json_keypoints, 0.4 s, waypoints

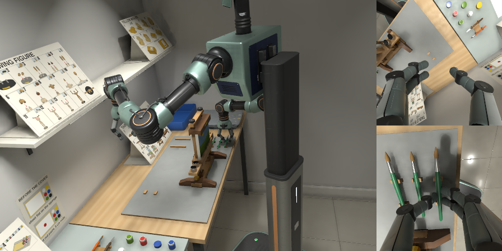R 397 -250 45, 1 -1 -100, -92 -40 -1, 4, tips 0 -11 145, 12 10 146, -12 10 146. L 410 435 416, 0 0 -100, 35 94 0, 41, tips 0 29 145, 12 -29 147, -12 -28 146. Base. Camera -661 1116 992, 64 -64 -42, -74 -65 -15
{"right": {"points": [395.9, -249.0, 164.9, 408.0, -245.0, 45.0, 386.1, -254.5, 44.9], "thumb": [0.0, -10.6, 144.6], "index": [11.5, 10.4, 146.3], "middle": [-11.5, 10.4, 146.0]}, "left": {"points": [409.3, 434.1, 536.4, 420.0, 463.0, 416.5, 399.1, 406.2, 416.2], "thumb": [0.0, 29.3, 145.5], "index": [11.5, -28.7, 147.0], "middle": [-11.5, -28.1, 146.2]}, "base": [0.0, 0.0, 0.000]}

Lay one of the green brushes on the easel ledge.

{"right": {"points": [359.7, -232.6, 225.6, 402.4, -216.2, 114.2, 388.2, -229.2, 108.6], "thumb": [0.0, 10.3, 133.3], "index": [11.5, -6.7, 138.9], "middle": [-11.5, -5.8, 138.8]}, "left": {"points": [408.6, 434.2, 536.5, 419.4, 463.6, 416.7, 398.2, 406.1, 416.3], "thumb": [0.0, 29.4, 145.4], "index": [11.5, -29.0, 146.7], "middle": [-11.5, -28.2, 146.1]}}
